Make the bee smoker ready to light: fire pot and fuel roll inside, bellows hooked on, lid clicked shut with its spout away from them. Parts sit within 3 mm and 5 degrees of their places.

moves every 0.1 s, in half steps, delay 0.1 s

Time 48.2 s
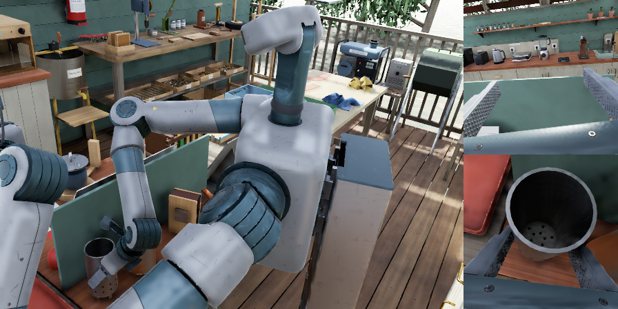C529 R430714448450582529547497588079e442616498 L386578383411507545545497589128e444642305

hold
hold
hold
R501498501
R501482501497502497500
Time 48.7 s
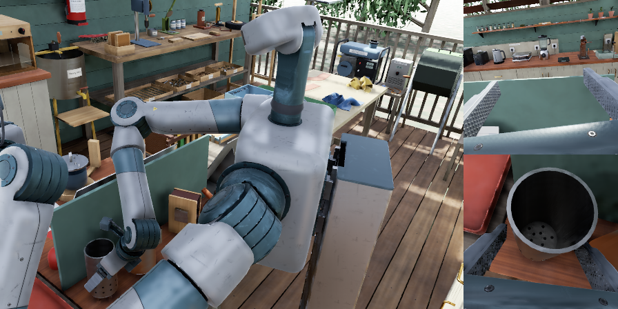C529 R429715448451582529547497588102e442616499 L386578383411507545545497589128e444642305

R500460503494506494500
R496436504492510491500e498446533
R494420506490512490500
R494412506490512487500
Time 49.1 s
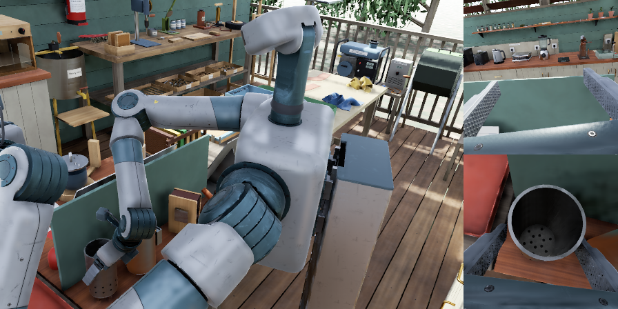C529 R429707448455585527550498587102e442612502 L386578383411507546545497589128e444642305

R494414506490512487500
R494428506492508489500
R496448504493506493500
R500470503496504496500e504476516
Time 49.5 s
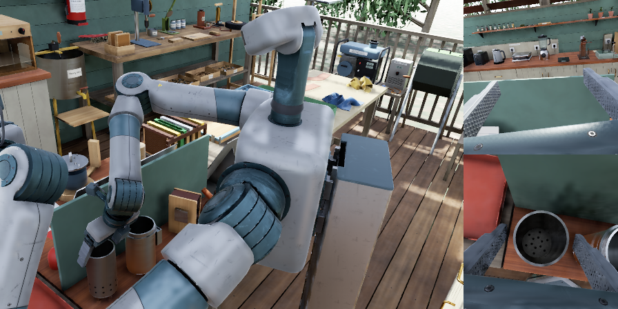C529 R427693449463589525555499584102e443602509 L387578383411507546545497589128e444642305

Re501486504
hold
hold
hold
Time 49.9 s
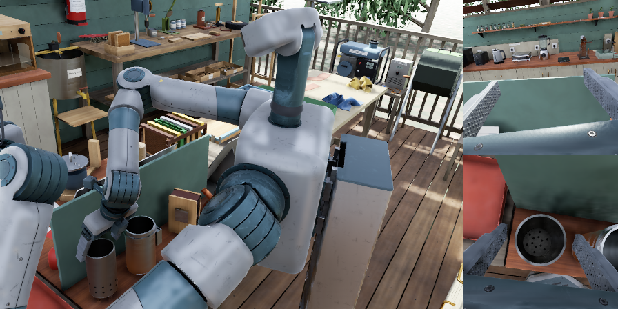C529 R427691449464590524556500583102e444598511 L386578383411507545545497589128e443642305

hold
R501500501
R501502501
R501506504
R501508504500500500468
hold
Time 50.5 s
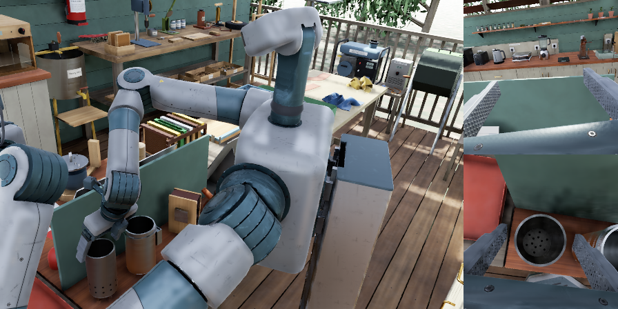C529 R427691449464590525556500583102e443599511 L387578383411507545545497589128e443642305

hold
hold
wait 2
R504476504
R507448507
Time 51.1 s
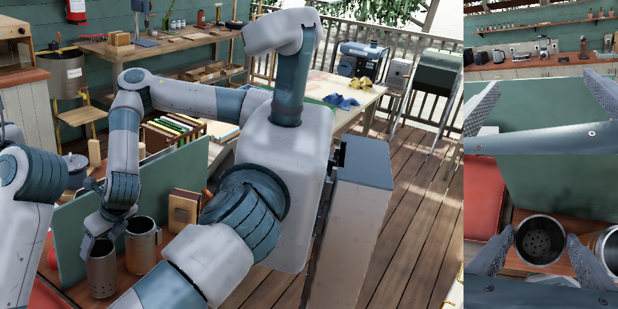C529 R427692449464590525556500583080e443599511 L387578383411507545545497589128e443642305

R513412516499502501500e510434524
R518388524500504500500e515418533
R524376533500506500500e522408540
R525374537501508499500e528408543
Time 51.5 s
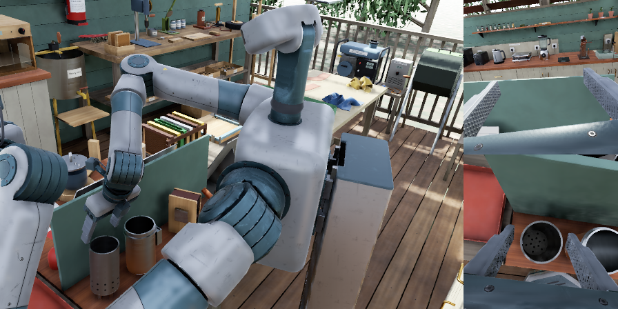C529 R429676452464590524557500582080e445590514 L387578383411507546545497589128e444642305

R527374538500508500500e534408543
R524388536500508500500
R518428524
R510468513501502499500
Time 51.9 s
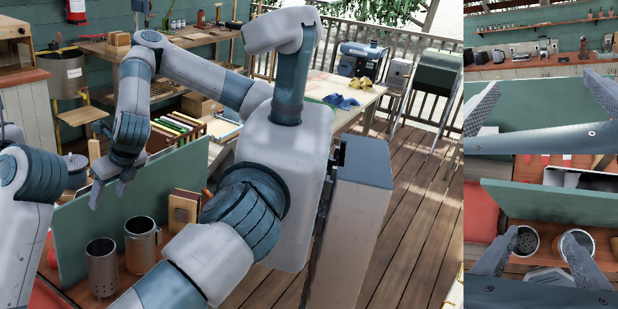C529 R433656458465590526561501580070e450574522 L387578383411507546545497589128e444642305

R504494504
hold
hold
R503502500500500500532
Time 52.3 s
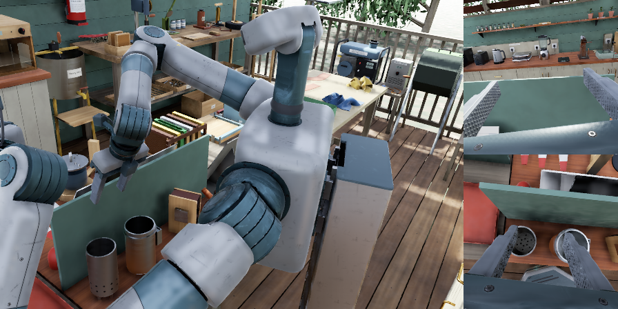C529 R433654459466590526561500579070e452572523 L386578383411507545545497589128e444642305

R499520496500498500500
R493544487
R487576479500496500500
R483596472499494501500
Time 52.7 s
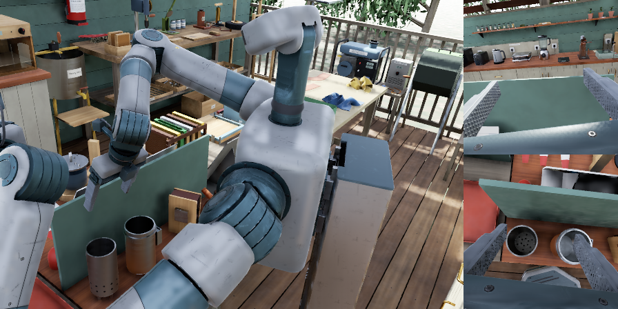C529 R433658458466590526560500580102e451574522 L387578383411507545545497589128e444642305

R482606467499492501500
R483602469499492501500e478570463
R486582474
R492558483
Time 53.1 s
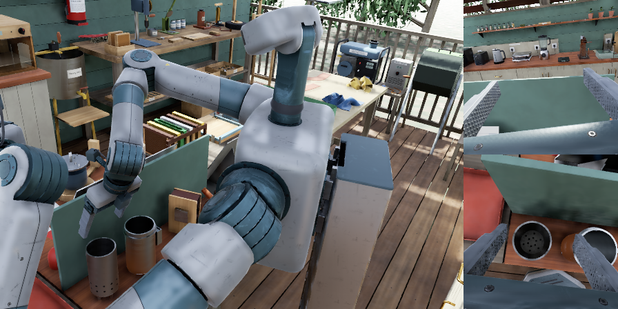C529 R429676452465590525557500582102e446587516 L386578383411507545545497589128e444642305

R496532490500498500500
R500514497
hold
hold
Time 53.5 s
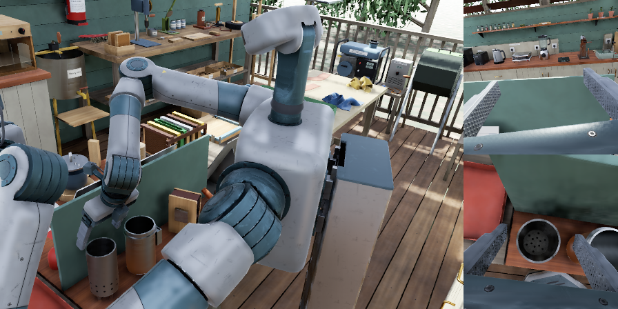C529 R428682451465590525556500583102e444592513 L386578383411507545545497589128e444642305

hold
R501516501499500501500
R501532501
R501544501
R503540500
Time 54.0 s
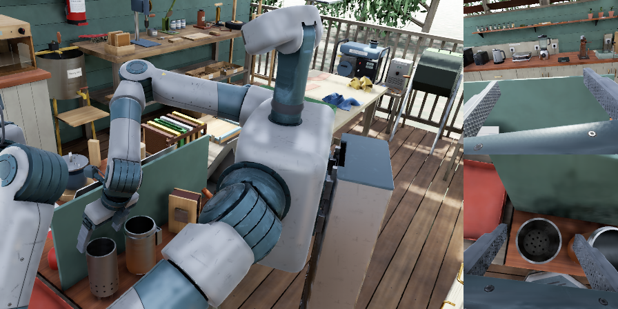C529 R428685451464590524556500583102e444594513 L387578383411507545545497589128e444642305

R503536500
R503528500
R503518500
hold
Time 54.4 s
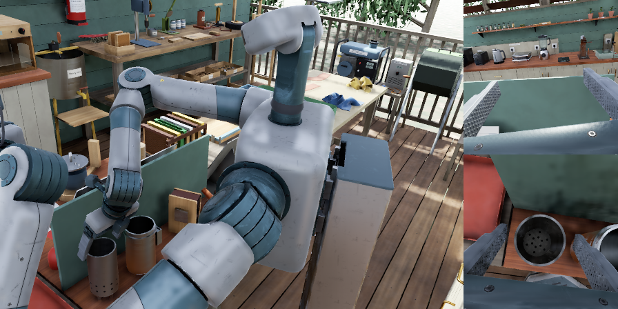C529 R428691450464590524556500583102e444599513 L387578383411507545545497589128e444642305

hold
hold
R501500501500500500468
hold
hold
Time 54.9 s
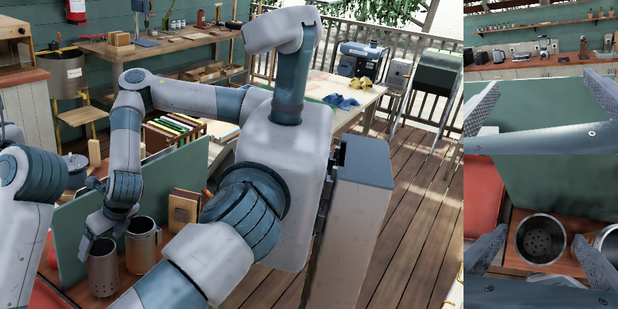C529 R428692450464590524556500583101e444600512 L387578383411507545545497589128e444642305

hold
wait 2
R504476504
R506448506e504458510
R511410514499502501500e511428520
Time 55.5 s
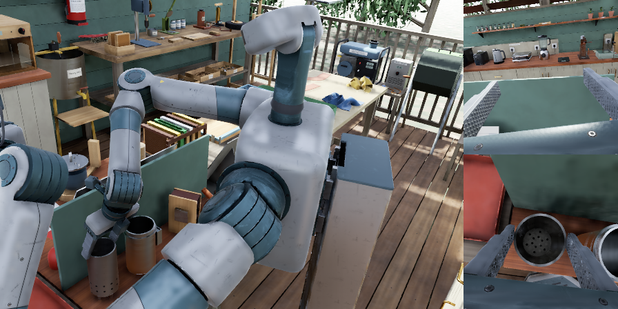C529 R428691450464590524556500583080e444599513 L386578383411507545545497589128e444642305

R517388520499504501500
R521374527501506501500
R522370531501508501500
R525368534500508500500
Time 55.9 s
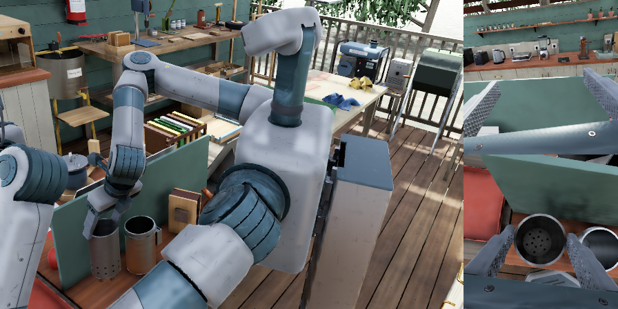C529 R429677453464590524557501582080e446586517 L387578383411507546545497589128e443642305

R529374538500508500500e536408543
R543396558500508500500
R557426578501508501500
R567462597501508501500
